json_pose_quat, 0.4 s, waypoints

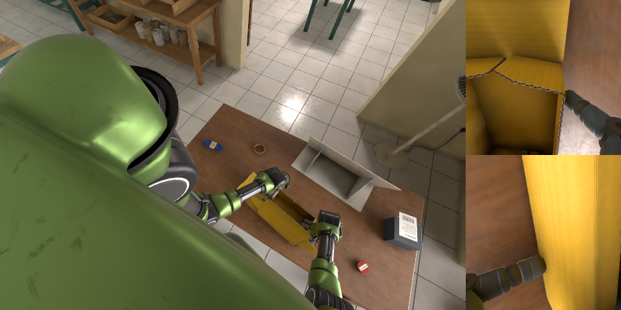R 426 -110 782, -5 35 -93, 3 94 35, 4, tips 0 -6 121, 12 14 128, -12 16 128. L 458 104 844, -10 -12 -99, 99 -6 -9, 104, tips 0 29 146, 12 -91 135, -12 -93 134. Base. Camera 74 48 1810, 35 34 -88, 70 -72 0
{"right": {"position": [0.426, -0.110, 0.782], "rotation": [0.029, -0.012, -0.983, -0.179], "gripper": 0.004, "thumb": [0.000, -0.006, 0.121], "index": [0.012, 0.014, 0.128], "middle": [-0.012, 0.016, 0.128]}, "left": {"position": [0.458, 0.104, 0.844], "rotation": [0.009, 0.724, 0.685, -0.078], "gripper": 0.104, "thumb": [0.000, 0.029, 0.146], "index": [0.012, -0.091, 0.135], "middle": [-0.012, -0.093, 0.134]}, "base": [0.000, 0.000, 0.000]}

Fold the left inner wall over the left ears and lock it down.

{"right": {"position": [0.423, -0.115, 0.769], "rotation": [0.036, -0.016, -0.988, -0.150], "gripper": 0.000, "thumb": [0.000, -0.002, 0.120], "index": [0.012, 0.005, 0.123], "middle": [-0.012, 0.006, 0.124]}, "left": {"position": [0.453, 0.106, 0.832], "rotation": [0.032, 0.725, 0.686, -0.059], "gripper": 0.089, "thumb": [0.000, 0.025, 0.145], "index": [0.012, -0.083, 0.138]}}
